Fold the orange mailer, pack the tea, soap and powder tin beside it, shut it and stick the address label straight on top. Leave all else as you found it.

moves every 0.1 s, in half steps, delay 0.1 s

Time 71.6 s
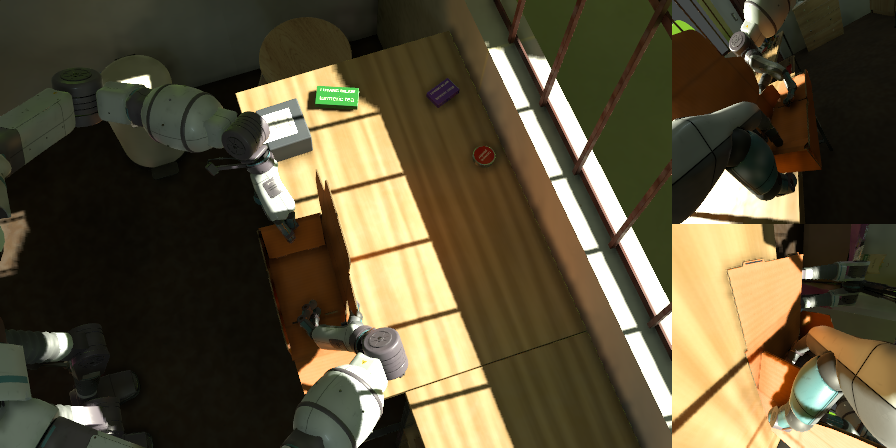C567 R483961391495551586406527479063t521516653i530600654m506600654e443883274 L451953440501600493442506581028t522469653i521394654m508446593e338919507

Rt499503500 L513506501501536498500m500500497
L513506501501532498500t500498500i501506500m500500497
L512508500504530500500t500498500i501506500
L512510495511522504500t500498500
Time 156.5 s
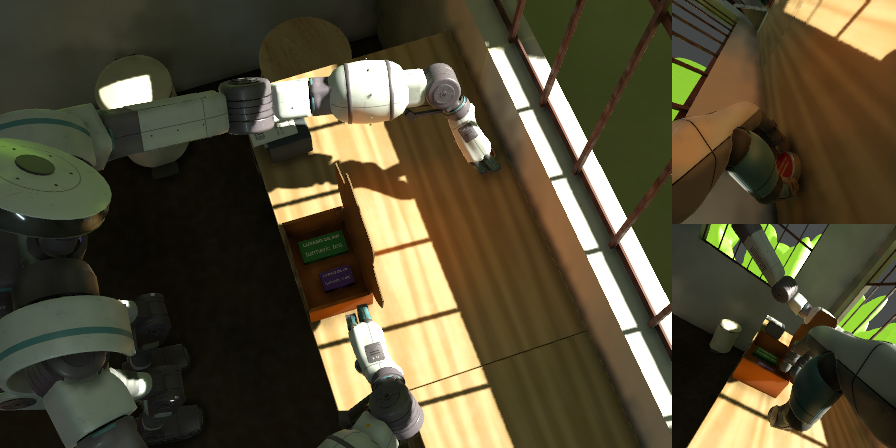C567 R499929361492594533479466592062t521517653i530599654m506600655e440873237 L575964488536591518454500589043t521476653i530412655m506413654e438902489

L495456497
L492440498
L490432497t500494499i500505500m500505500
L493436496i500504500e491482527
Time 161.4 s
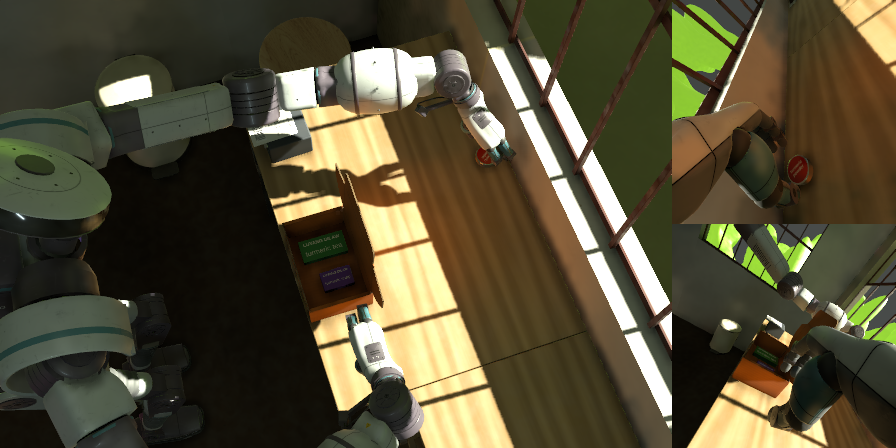C567 R500929361492594533479466592062t521517653i530599654m506600655e440873237 L576952488517597516432500573066t521485653i530399655m506398655e442894489

L503528502
L502536501
L502536501
L501532503
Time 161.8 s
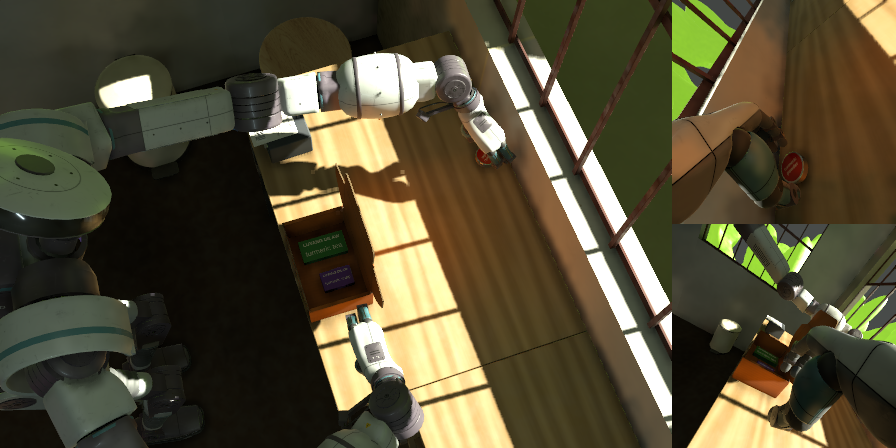C567 R500929361492594533479466592062t521517653i530599654m506600655e440873237 L577958489516597516430500572066t521485653i530399655m506399655e443894487

L502526501
L502524501
L500516500
L500506500
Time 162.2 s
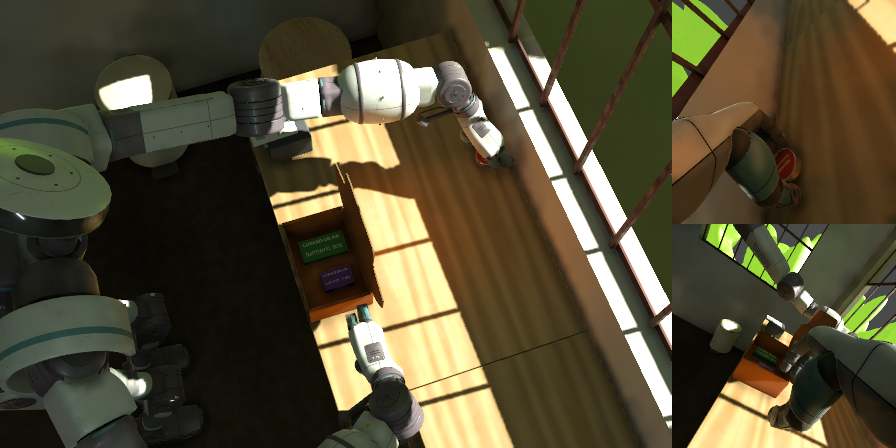C567 R499929361492594533479466592062t521517653i530599654m506600655e440873237 L577964489516597516430500572066t521485653i530399655m506399655e444894484

hold
hold
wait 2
L500502500
hold
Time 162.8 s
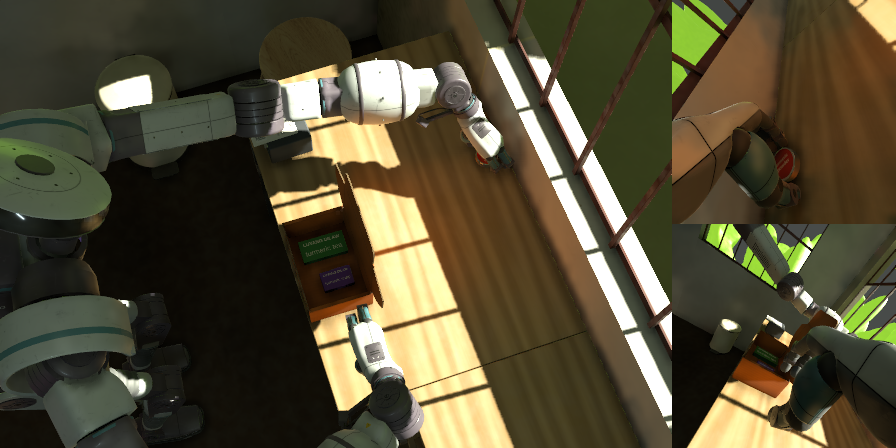C567 R500929361492594533479466592062t521517653i530599654m506600655e440873237 L577964489516597516430500572066t521485653i530399655m506399655e444895483

L500502500t500498500i500502500m500502500
Lt500495500i500505500m500505500
Lm500505500
L500500500t500495500i500505500m500505500
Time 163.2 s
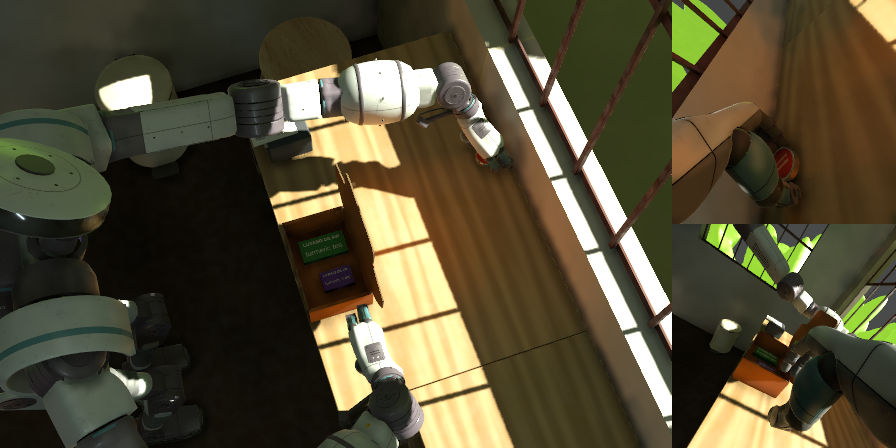C567 R499929361492594533479466592062t521517653i530599654m506600655e440873237 L577965489516597516430500572063t521484653i530400655m506401655e444895483

Lt500496500i500506500m500505500
Lt500496500i500506500m500505500
Lt500496500i500506500m500505500
Lt500496500i500506500m500505500
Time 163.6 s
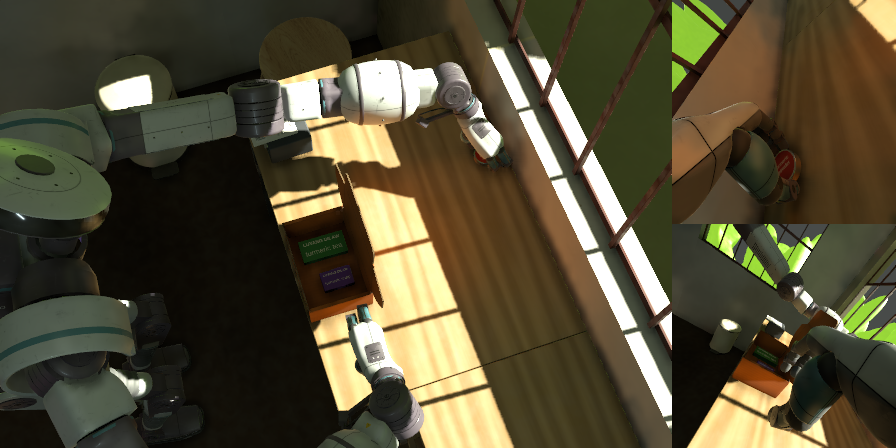C567 R500929361492594533479466592062t521517653i530599654m506600655e440873237 L577965489516597516430500572051t521479653i530407655m506407655e444895483

Lt500501500i500501500m500502500
L500502500t500496499i500503499m500501499
Lt501491499i500506499m500502499
L500504500t501487498i500508498m500503499
hold
Lt501487498i500508498m500504499
hold
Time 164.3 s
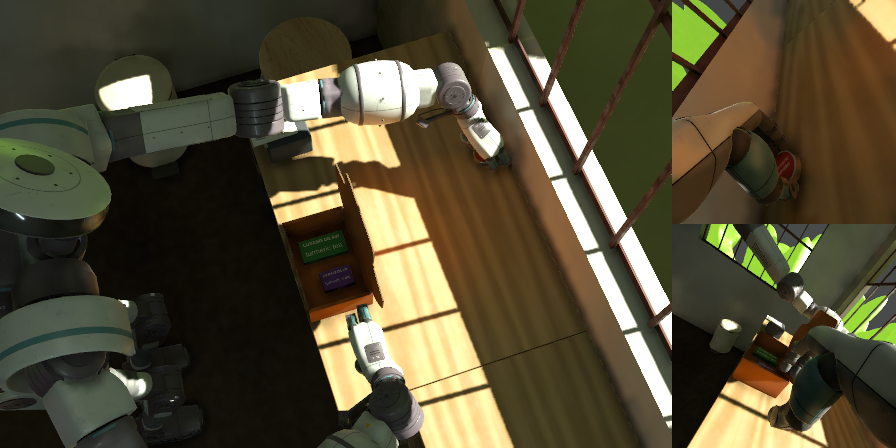C567 R499929361492594533479466592062t521517653i530599654m506600655e440873237 L577965489516597516430500572046t521477653i530411654m505410654e444895483

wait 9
L501488498
L499474497
L499454497
L497442498
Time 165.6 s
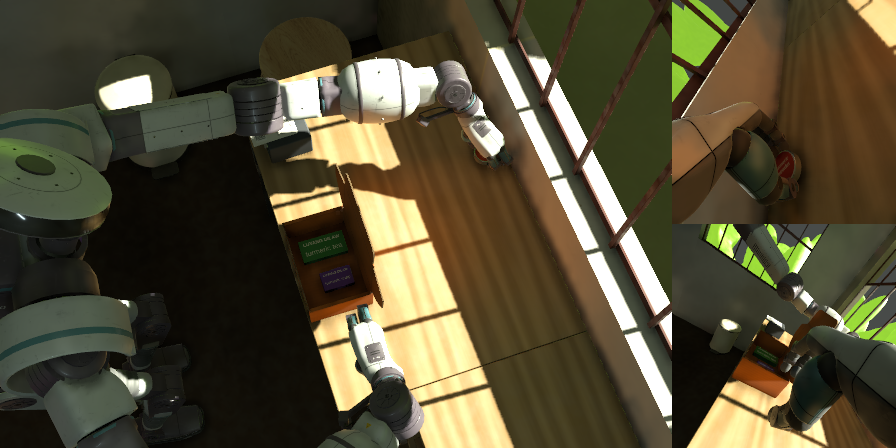C567 R500929361492594533479466592062t521517653i530599654m506600655e440873237 L577961489516597516430500572046t521477653i530411654m505410654e444895484

L496430495
L496432495
L498456496
hold
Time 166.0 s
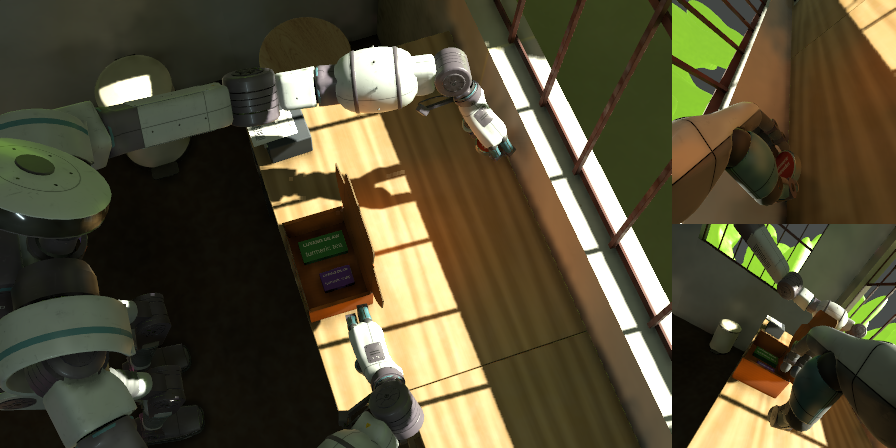C567 R499929361492594533479466592062t521517653i530599654m506600655e440873237 L576947488517597516430500572046t521477653i530411654m505410654e441893490

hold
hold
L460494505500504500500
L415488506500508500500
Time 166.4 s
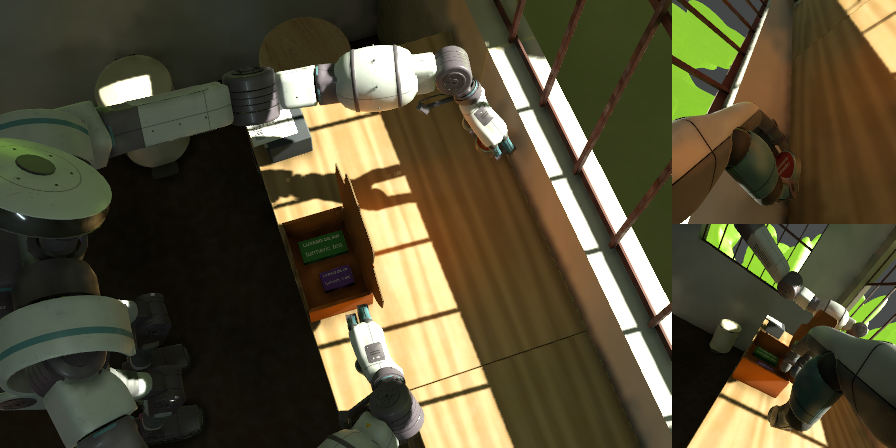C567 R500929361492594533479466592062t521517653i530599654m506600655e440873237 L576947488516597516431500572046t521477653i530411654m505410654e441893490

L389488512501510503500e403556594
L387484511499510502500e408538585
L391486508501512503500e409530576
L392488506501512503500
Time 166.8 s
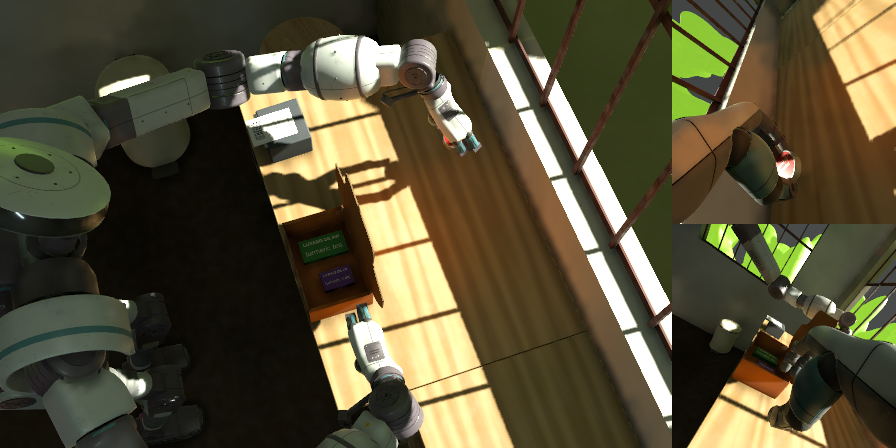C567 R499929362492594533479466592062t521517653i530599654m506600655e440873237 L553943490518597516436499577046t521477653i530411654m505411654e423904508

L390488505500512504500
L388484509498512503500
L390484510500512504500
L390488510500510504500
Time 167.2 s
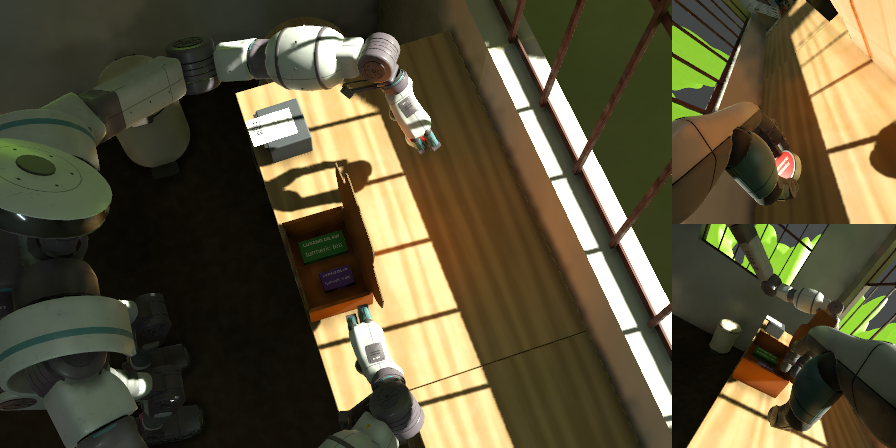C567 R500929361492594533479466592062t521517653i530599654m506600655e440873237 L530940491518597516443497582046t521477653i530411654m505411654e404909521

L391486508501510503500
L389486507501512503500
L388484509500512504500
L390484510500512504500e410476547
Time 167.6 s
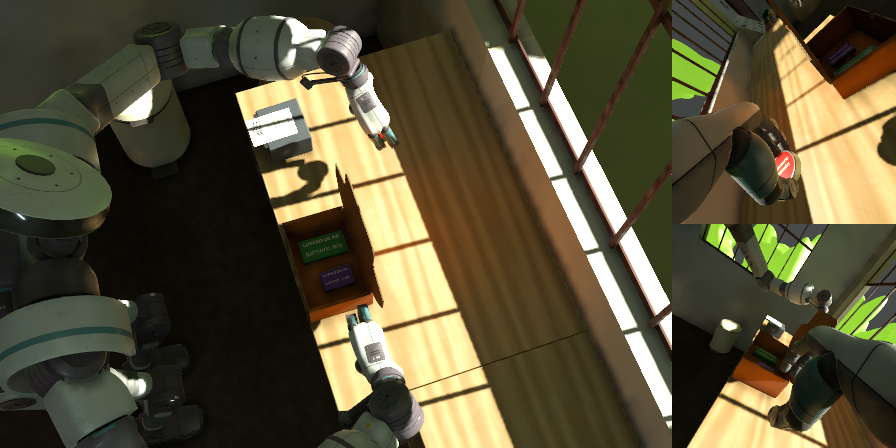C567 R500929361492594533479466592062t521517653i530599654m506600655e440873237 L507936492519597516450495586046t521477653i530411654m505411654e385909532

L392486506500512504500e409470544
L392486502501510503500
L397488491501510503500
L403490476500512504500
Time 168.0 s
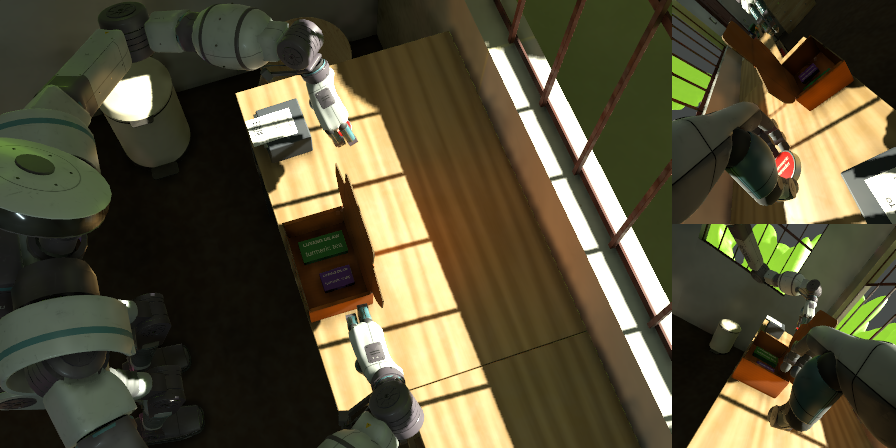C567 R500929361492594533479466592062t521517653i530599654m506600655e440873237 L484933492519597516457494590046t521477653i530411654m505411654e366903541

L413494454500512504500
L424498435501512503500
L440500421501510503500
L457500410501510503500t502487498m501504499
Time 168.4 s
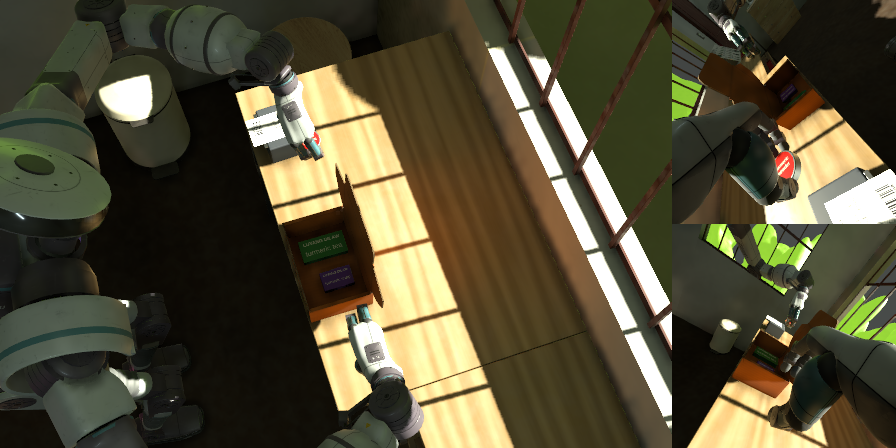C567 R499929361492594533479466592062t521517653i530599654m506600655e440873237 L467932481519597516465492593046t521477653i530411654m505411654e353899545

L482500404
L503502400499504502500
L520502398
L529502394500502500500
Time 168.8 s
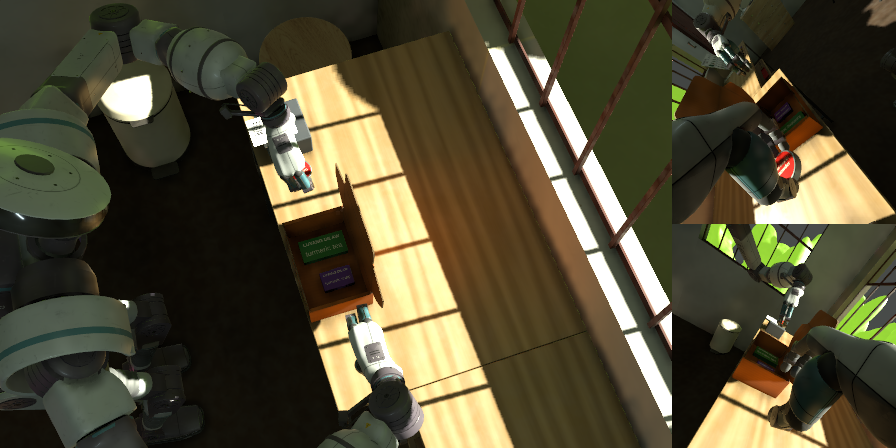C567 R499929361492594533479466592062t521517653i530599654m506600655e440873237 L464932461519597515469491595046t522477653i531411654m506411654e360905541

L534502395500502500500
L534500395
L533502396500502500500
L531508400
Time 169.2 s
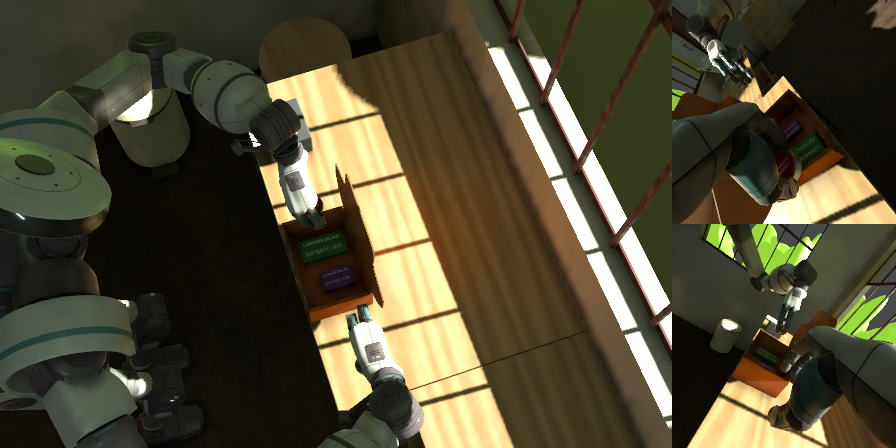C567 R500929361492594533479466592062t521517653i530599654m506600655e440873237 L471933439518597515470491595046t522477653i531411654m506411654e379915530

L526526425
L518548453
L511572481
L509582496499502497500
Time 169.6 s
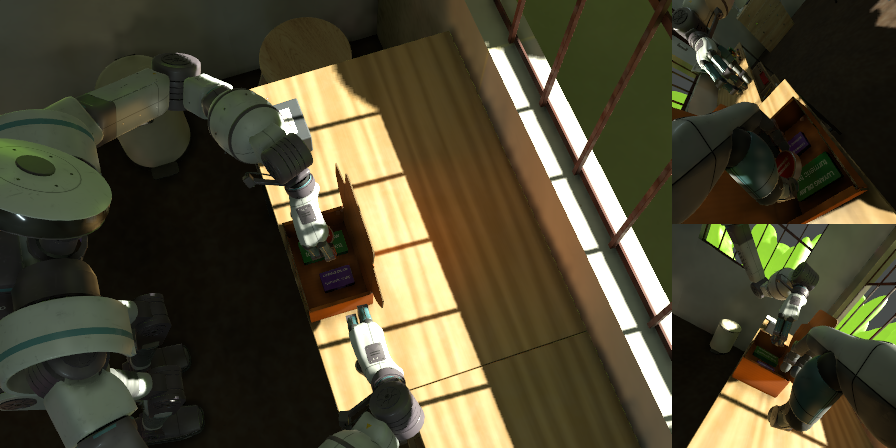C567 R500929361492594533479466592062t521517653i530599654m506600655e440873237 L476940424518597515470491595046t522477653i531411654m506411654e392922519

L507578504
L504564505
L503548502
L502536501t501490499i499507499m500503500
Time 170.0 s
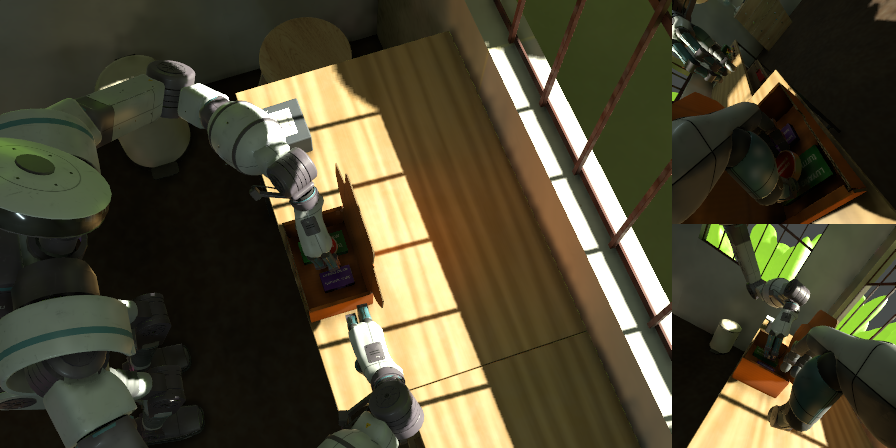C567 R500929361492594533479466592062t521517653i530599654m506600655e440873237 L477956425519597515471491595046t522477653i531411654m506411654e386927517

L502520501t501496500i499503500m500501500
Lt500501500i500499500m500499500
hold
Li501499500m500499500
